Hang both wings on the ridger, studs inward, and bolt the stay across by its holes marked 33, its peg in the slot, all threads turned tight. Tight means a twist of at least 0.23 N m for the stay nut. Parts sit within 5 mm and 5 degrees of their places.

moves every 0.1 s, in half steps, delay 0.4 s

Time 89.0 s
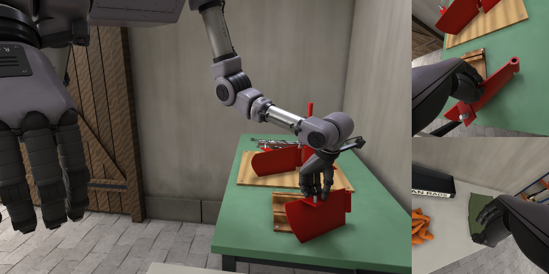C517 R466532304499600500562500421027t515526625i522568626m505568625r487568621l467569609e417529380 L584605428507596472525471408000t515452621i522437624m505439624r488438620l469439609e523527458

Lt502477487r500502500l500502500
hold
hold
L497506501498500499500t501484492i499513496m500508497
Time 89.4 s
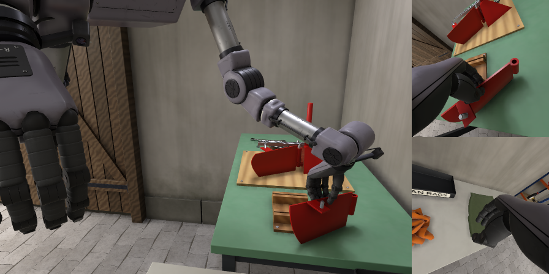C517 R466532304500600500562500421027t515526625i522568626m505568625r487568621l467569609e417529380 L586605423505599487524486404000t515452621i522437624m505439624r488440620l469440609e527524447

L496508503496500498500t500495498i500504499m500502499r500501500l500500499
L495508506495500497500t500501500i500499500m500499500r500499500l500499500
L494510508495500497500
Lt500499499
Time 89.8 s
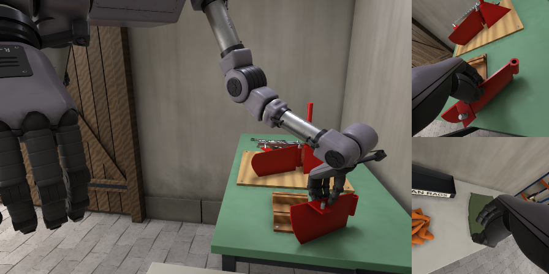C517 R466532304500600500562500421027t515526625i522568626m505568625r487568621l467569609e417529380 L586605423504599488524488404000t515452621i522437624m505439624r488440621l469441609e527523445

Li500501500
Lm500501500r500501500
L499502502t500508503i500498501m500499501r500499501l500499500
Lt501504502i500499500m500500501r500501501
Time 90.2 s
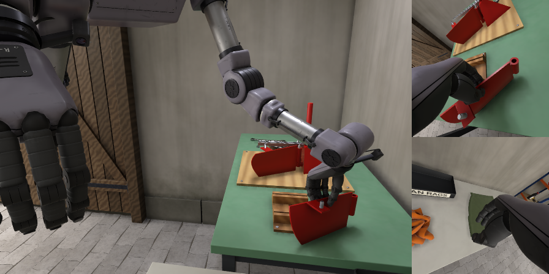C517 R466532304500600500562500421027t515526625i522568626m505568625r487568621l467569609e417529380 L585606424505599485524485404002t515455621i522436624m505438624r488439621l469440609e526524448

L498502504t501502500i500503499m500501499r500499501l500498500
L497504505503502499500t500508501i500505500m500502500
L495508506504504500500
L489514499508508502500
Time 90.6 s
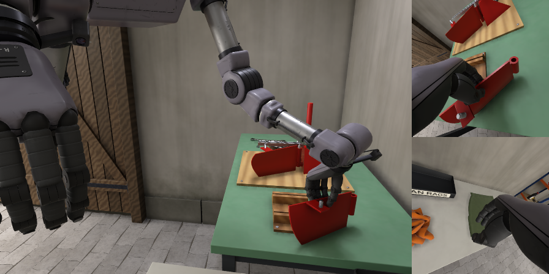C517 R466532304500600500562500421027t515526625i522568626m505568625r487568621l467569609e417529380 L585606424506599485524484404004t515456622i522435625m505438625r488439621l469440609e526524448

L489516495511512501500
L491512491509510500500
L495508493506506501500
L497504496
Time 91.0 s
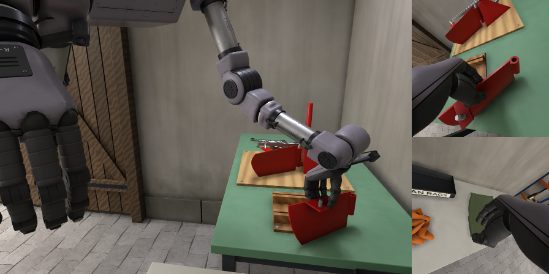C517 R466532304500600500562500421027t515526625i522568626m505568625r487568621l467569609e417529380 L584608425505599487522486403011t515466624i522439625m505439625r488439622l469438609e525524447

hold
hold
hold
Lt500498500i500503500m500504500r500504500l501504500
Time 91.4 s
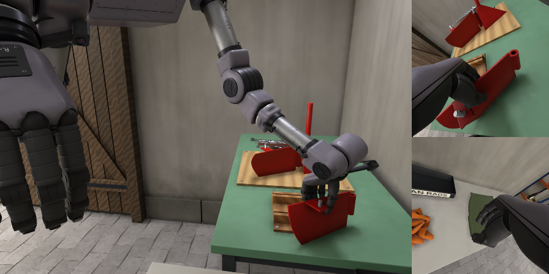C517 R466532304500600500562500421027t515526625i522568626m505568625r487568621l467569609e417529380 L582610424504600493515493401012t515467624i522439625m505439625r488439622l469438609e525523443

Lt500496500i500504500m500505500r501506500l501505500
Li500505500m500505500r501506500l501505500
Lt500497500i500505500m500505500r501506499l501505500
Lt500497501i500499500m500505500r500505499l501505500
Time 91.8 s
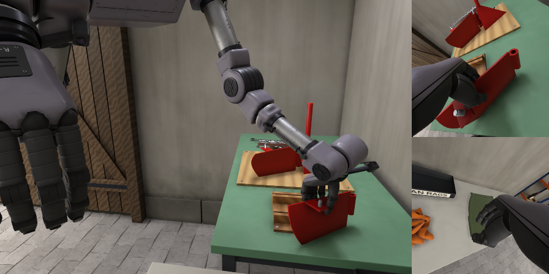C517 R466532304500600500562500421027t515526625i522568626m505568625r487568621l467569609e417529380 L582610424504600493515492401012t515467624i522439625m505439625r488439622l469438609e525523443

Lt500500499i500501500m500501500r500505500l501505500
Lt501487495i499509497m500502498
Lt503474488i499517493m500506496
Lt505466482i498521490m500509495
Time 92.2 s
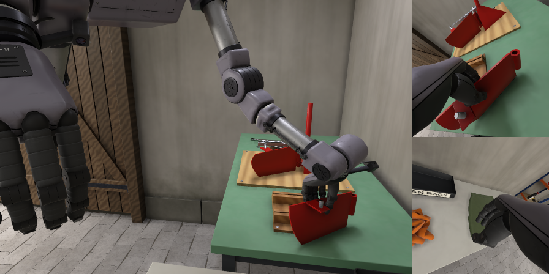C517 R466532304500600500562500421027t515526625i522568626m505568625r487568621l467569609e417529380 L582610424504600493515492401003t515463624i521444626m505446626r489447622l470445610e525523443

Li498521489m500509495
Li498523489m500510495r501506497l500501500
Lr501507497
Lt504469483
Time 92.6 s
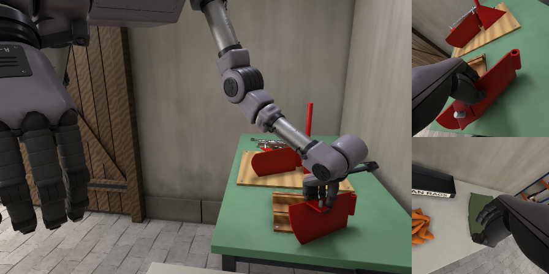C517 R466532304500600500562500421027t515526625i522568626m505568625r487568621l467569609e417529380 L582610424504600493515492401000t515459623i521444626m505447625r489450622l471449610e525523443

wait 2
L500494500
L502486501
L502470501
L506454501500502500500
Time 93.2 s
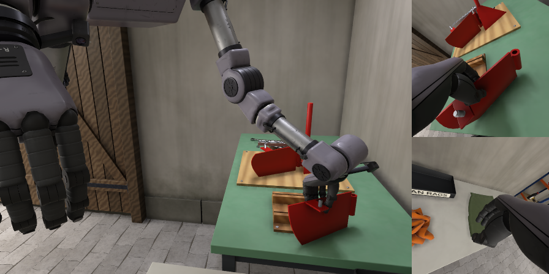C517 R466532304500600500562500421027t515526625i522568626m505568625r487568621l467569609e417529380 L582610424504600493515492401000t515459623i521444625m505448625r489451622l471450610e525523443

L514448513500506500500
L522440528500512500500
L536448549503520499500
L548460566501526498500
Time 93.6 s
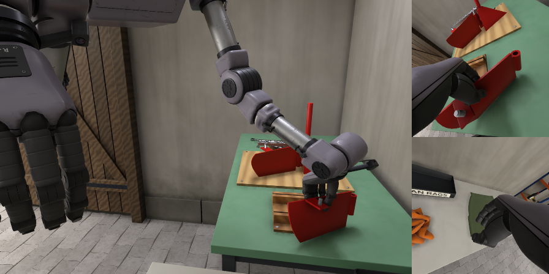C517 R466532304499600500562500421027t515526625i522568626m505568625r487568621l467569609e417529380 L582608424504600493515492401000t515459623i521444626m505448625r489451622l471450610e524524444

L557472579500532500500
L563476586500536500500
L563478586501536498500
L564478589501536498500
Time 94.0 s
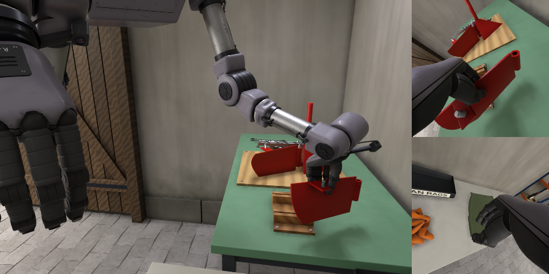C517 R466532304500600500562500421027t515526625i522568626m505568625r487568621l467569609e417529380 L586597430503600493506493400000t515459623i521444626m505448625r489452622l471450610e523527453

L565478587501536498500
L566476585501536498500
L564474589501536498500
L564474589499536497500
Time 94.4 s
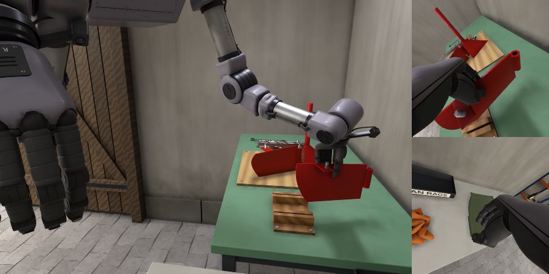C517 R466532304500600500562500421027t515526625i522568626m505568625r487568621l467569609e417529379 L599593448501600493480493402000t515459623i521444626m505448625r489452622l471450610e527527471

L564476589498536499500
L566476589500536500500
L565476587501536498500
L563476586501536498500
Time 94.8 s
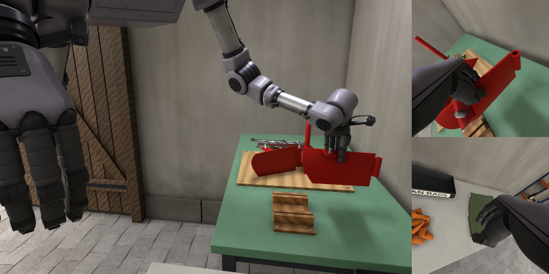C517 R466532304500600500562500421027t515526625i522568626m505568625r487568621l467569609e417529379 L613589467500600493454494411000t515459623i521444626m505448625r489452622l471450610e533521491

L564474589499536497500
L564474589499536497500
L564476589501534498500
L563478586500534500500
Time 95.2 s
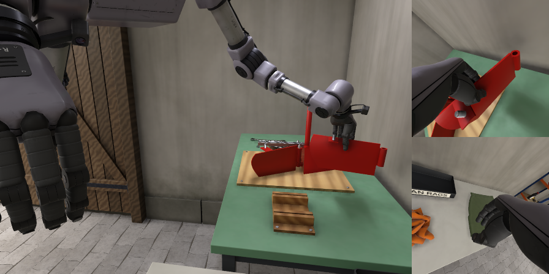C517 R466532304500600500562500421027t515526625i522568626m505568625r487568621l467569609e417529380 L626585486498600493432493427000t515459623i521444626m505448625r489452622l471450610e541509508

L559478580500532500500
L551476569499526497500
L536482549499518497500
L523488531501512498500
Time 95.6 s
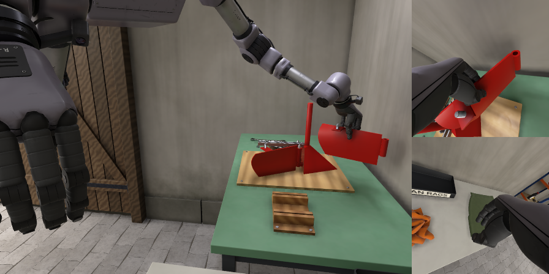C517 R466532304500600500562500421027t515526625i522568626m505568625r487568621l467569609e417529380 L641581507496600494413493451000t515459623i521444626m505448625r489452622l471450610e549496517

L511494514
hold
hold
hold
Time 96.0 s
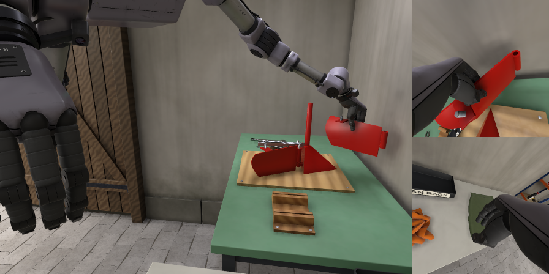C517 R466532304500600500562500421027t515526625i522568626m505568625r487568621l467569609e417529380 L650578520496600493405494468000t515459623i521444626m505448625r489452622l471450610e555493514

hold
Li498524488m500508495
L505492503
hold
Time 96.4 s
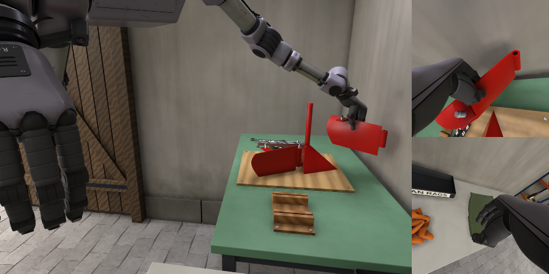C517 R466532304499600500562500421027t515526625i522568626m505568625r487568621l467569609e417529380 L651578521496600494405494469000t515459623i521444626m505448625r489452622l471450610e555493514

L505492503
hold
hold
B499501501
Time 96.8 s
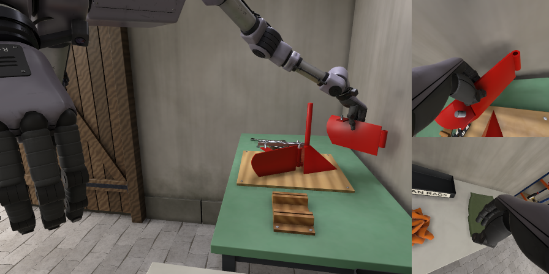C517 R466532304499600500562500421027t515526625i522568626m505568625r487568621l467569609e417529380 L651578521496600494405494469000t515459623i521444626m505448625r489452622l471450610e555493513

B492502510
B480504527
B468506545
L499494511 B459507556
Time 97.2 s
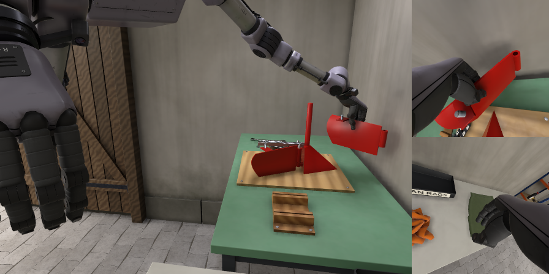C517 R466532304499600500562500421027t515526625i522568626m505568625r487568621l467569609e417529380 L651578522496600494405494469000t515459623i521444626m505448624r489452622l471450610e555493513

B455508560
Lt503469483m500508496 B458507556
B467506545
B478504531
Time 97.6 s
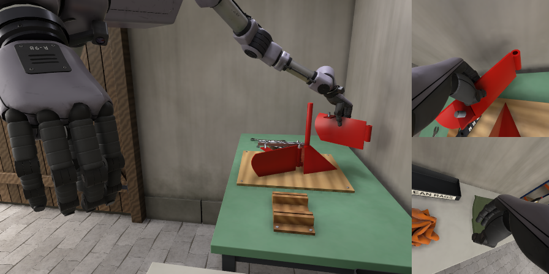C517 R473531312499600500567500426027t515526625i522568626m505568625r487568621l467569609e419529384 L641578543496600494408494462000t515459623i521444626m505448624r489452622l471450610e546493528

hold
hold
hold
hold
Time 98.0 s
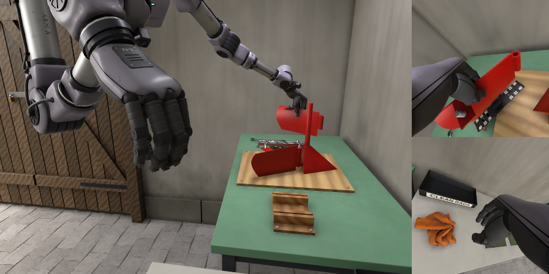C517 R485532336499600500580501439027t515526625i522568626m505568625r487568621l467569609e420529397 L609578594497600493416494446000t515459623i521444626m505448625r489452622l471450610e518493562

hold
hold
L500492500
L496492494
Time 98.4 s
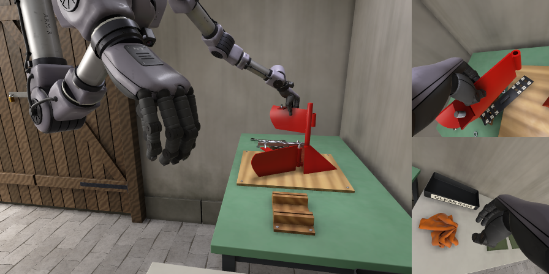C517 R486531336500600500580500440027t515526625i522568626m505568625r487568621l467569609e419529397 L608578594498600493416494446000t515459623i521444626m505448625r489451622l471450610e518493562

L488494483
L475494465
L460496450
L448500442
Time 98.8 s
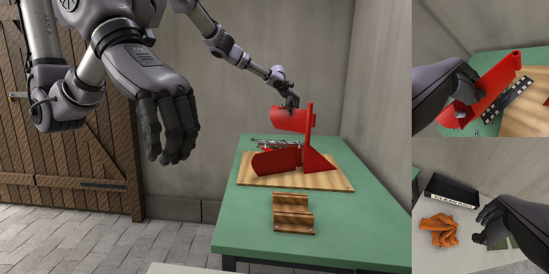C517 R486532336500600500580500440027t515526625i522568626m505568625r487568621l467569609e419529397 L608578594498600493416494445000t515459623i521444626m505448625r489452622l471450610e517493563

L444502442
L444506451
L447510459
L453510468
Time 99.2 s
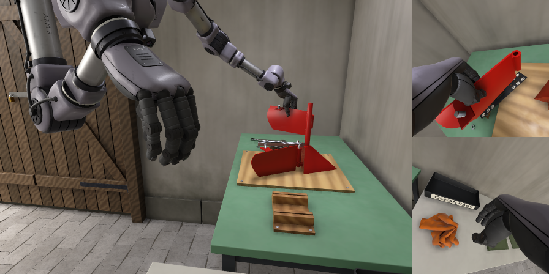C517 R486532336500600500580500440027t515526625i522568626m505568625r487568621l467569609e419529397 L601578585498600494416495445000t515459623i521444626m505448625r489451622l471450610e508487572

L461508475
L474504485
L486502491
L495498497
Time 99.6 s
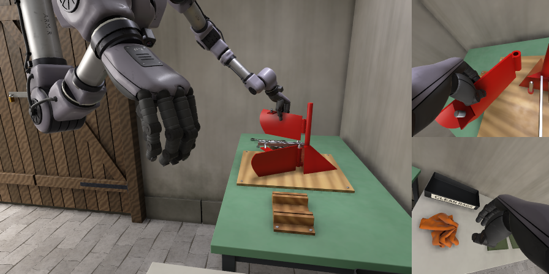C517 R486532336499600500580500440027t515526625i522568626m505568625r487568621l467569609e419529397 L590580576498600494416495445000t515459623i521444626m505448625r489451622l471450610e503484576

hold
hold
Lt504469484m500508496r500506497
hold
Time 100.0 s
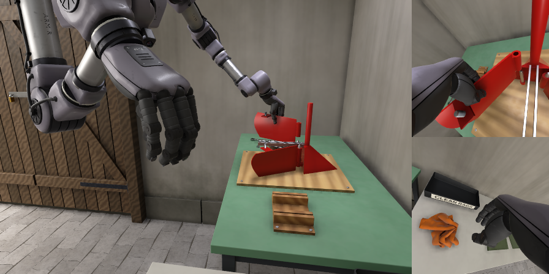C517 R486532336500600500580500440027t515526625i522568626m505568625r487568621l467569609e419529397 L583583571498600493416494445000t515459623i521444626m505448625r489451622l471450610e499484577

hold
hold
hold
L504496497
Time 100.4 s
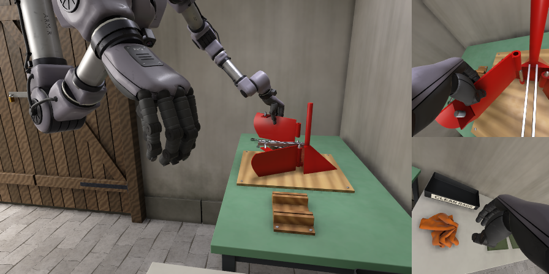C517 R486532336500600500580500440027t515526625i522568626m505568625r487568621l467569609e419529397 L583583571498600493416494445000t515459623i521445626m505448625r489451622l471450610e499484578

hold
hold
hold
L504494502497498501500
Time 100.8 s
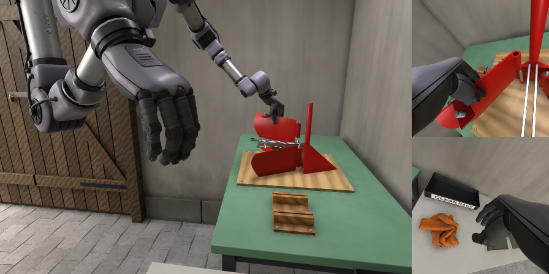C517 R486532336500600500580500440027t515526625i522568626m505568625r487568621l467569609e419529397 L583583571498600493416494445000t515460623i521445625m505448625r489452622l471450610e499484578

L503496499
L504498497496498503500
L501500498495498502500
L501500498
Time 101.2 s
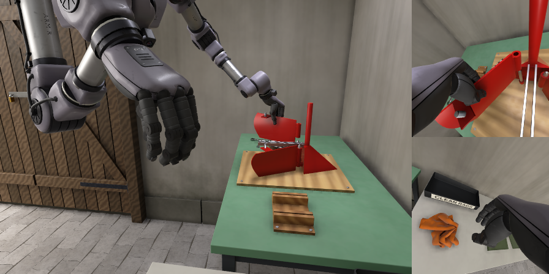C517 R486532336500600500580500440027t515526625i522568626m505568625r487568621l467569609e419529397 L583583571497600493417494445000t515460623i521445625m505448625r489452622l471450610e499484577

L502500501499500502500
L504504502
L504508502
L502512501
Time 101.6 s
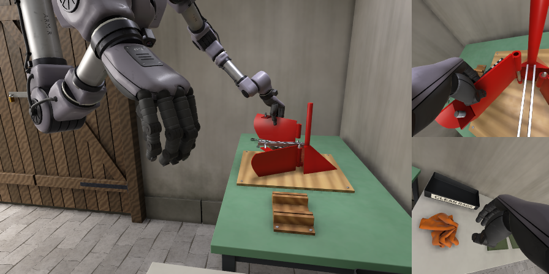C517 R486532336500600500580500440027t515526625i522568626m505568625r487568621l467569609e419529397 L583584570496599490417491444000t515460623i521445625m505448625r489452622l471450610e499485577

L502514501502500501500
L504516502506500505500
L505518498509500509500
L505520498508500511500
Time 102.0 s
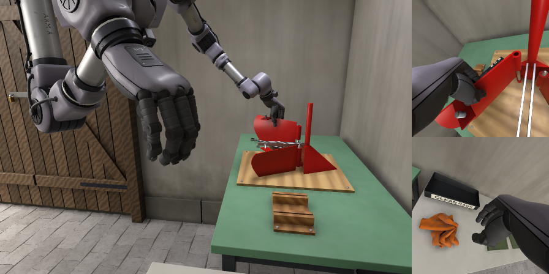C517 R486532336500600500580500440027t515526625i522568626m505568625r487568621l467569609e419529397 L583586570495599489417490444000t515460623i521445625m505448625r489452622l471450610e498490574

L504522500507500508500
L502522501505500504500
L502522501
L502522501
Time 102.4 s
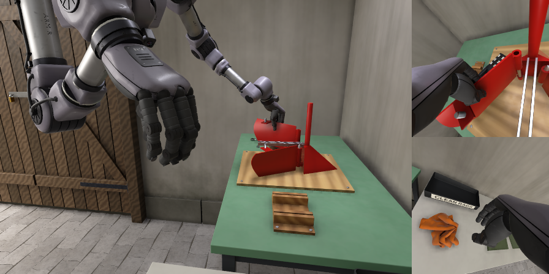C517 R486532336499600500580500440027t515526625i522568626m505568625r487568621l467569609e420529397 L583591570491599494418489444000t515460623i521445625m505448625r489451622l471450610e498498568

L502524501
L503524499t504469484i498524487m500507496r501507496
L504522502
L504520502
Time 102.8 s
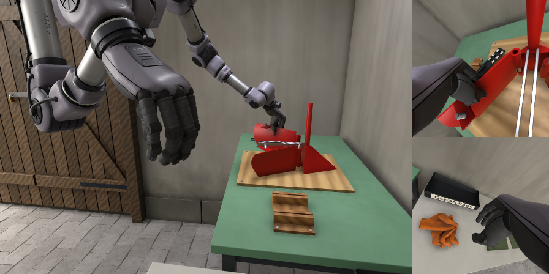C517 R486532336499600500580500440027t515526625i522568626m505568625r487568621l467569609e420529397 L583597570487599496418488444000t515460623i521445625m505448625r489451622l471450610e498503564

L503518499
L502514501502500501500
L504506502
hold
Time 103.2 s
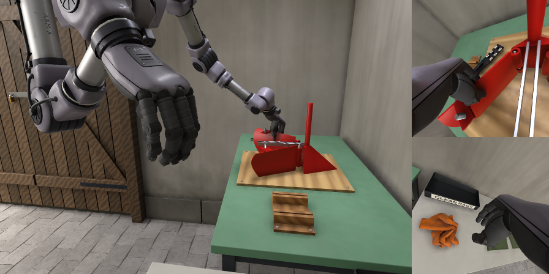C517 R486532336499600500580500440027t515526625i522568626m505568625r487568621l467569609e419529397 L583603570487599496418488444000t515460623i521445625m505448625r489452622l471450610e499508558

L501498498
L501498498
hold
L502494501
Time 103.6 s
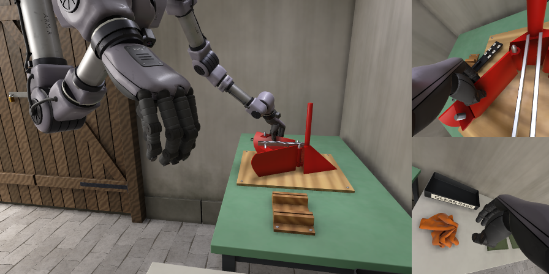C517 R486532336500600500580500440027t515526625i522568626m505568625r487568621l467569609e419529397 L583607570487599497418488444000t515460623i521446625m505448625r489452622l471450610e500511553

hold
hold
hold
L503500499t504473487i498520490m500505497
L503502499t501488496i499509497m500502499r500503499
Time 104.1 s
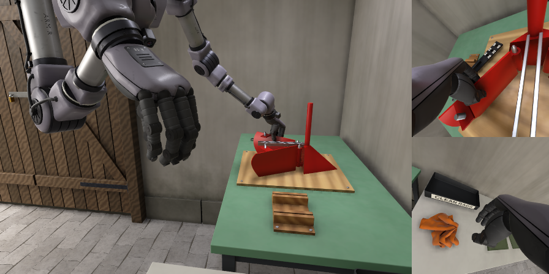C517 R486532336499600500580500440027t515526625i522568626m505568625r487568621l467569609e419529397 L583607570487599497418488444000t515460623i521445625m505448625r489452622l471450610e500511554

Lt500501500i500499500m500499500r500499500
L501502498l500499500
Li500499500m500499500r500499500
Lt500500499i500499500m500499500r500499500l500498500
Lt500501500i500498500m500497500r500497500l499497500
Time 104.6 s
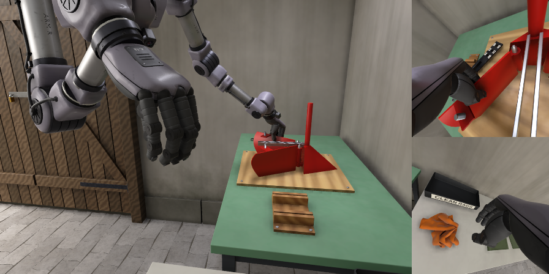C517 R486532336500600500580500440027t515526625i522568626m505568625r487568621l467569609e419529397 L583607570487599497418488444000t515461624i521445625m505448625r489452622l471450610e500511553

Lt500505500i501494500m500493500r499493500l499496499
Lt500509500i501491499m500489500r499490500l498488500
Li501493500r499487500l498491500
Lt500504500l499493500
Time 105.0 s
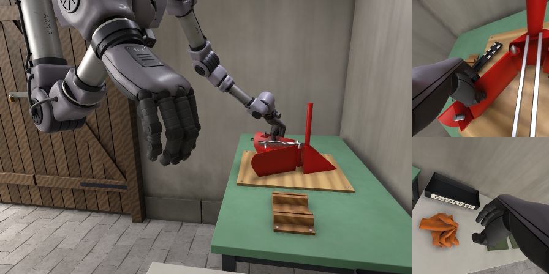C517 R486532336500600500580500440027t515526625i522568626m505568625r487568621l467569609e419529397 L583607570487599497418488444004t515464624i521443625m505446625r489449622l471448609e501512553

Lt500501501l499495500
hold
hold
hold
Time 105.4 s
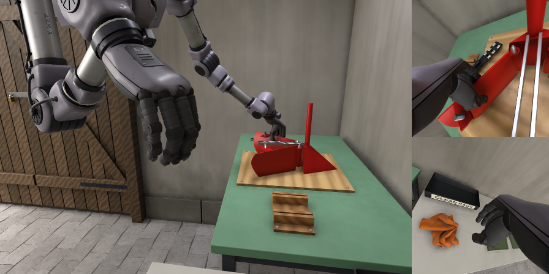C517 R486532336500600500580500440027t515526625i522568626m505568625r487568621l467569609e419529397 L583608570487599497418488444021t515471624i522435625m505436625r488437622l469438609e501512553

hold
L498500499
L497500501
L497500501
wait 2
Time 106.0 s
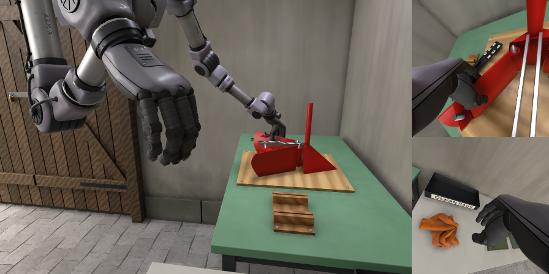C517 R486532336500600500580500440027t515526625i522568626m505568625r487568621l467569609e419529397 L583608570487599497418488444022t514472625i522434625m505435625r488434622l468434609e501512553

L500494500t501502500i500498500m500497501r500498500l499498500
L502486501t501506500i500495500m500494501r499494500l499494500
L504474502t500507500i501494500m500493500r499494500l499494500
L506462501m500496500
L506448501
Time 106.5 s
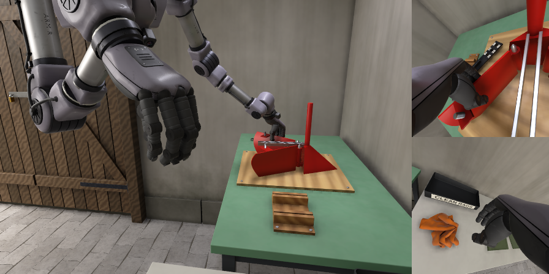C517 R486532336500600500580500440027t515526625i522568626m505568625r487568621l467569609e419529397 L583608570487599497418488444022t514472625i522434625m505435625r488434622l468434609e500511553

L505436503l500499500
L505436503
L504442500
L503454499
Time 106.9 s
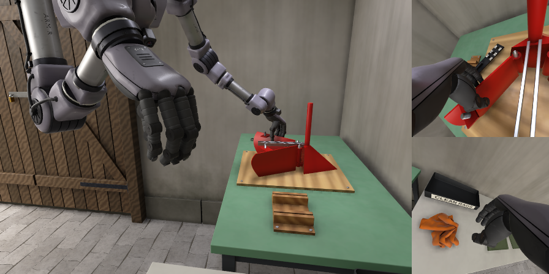C517 R486532336500600500580500440027t515526625i522568626m505568625r487568621l467569609e419529397 L584601570487599497418488444035t515479625i523428625m505428625r487428622l467428609e499505561

L500470500
L498486499
hold
hold
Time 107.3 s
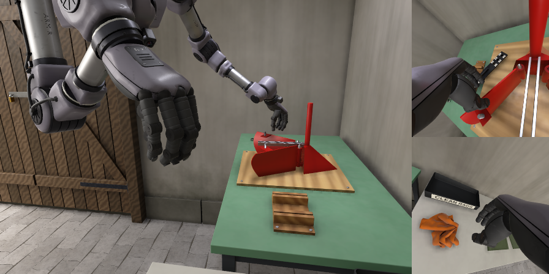C517 R486532336500600500580500440027t515526625i522568626m505568625r487568621l467569609e419529397 L585589570487599497418488443036t515479625i523428625m505428626r487428622l466427609e500496569

hold
B500501500
B499507497
B498519493
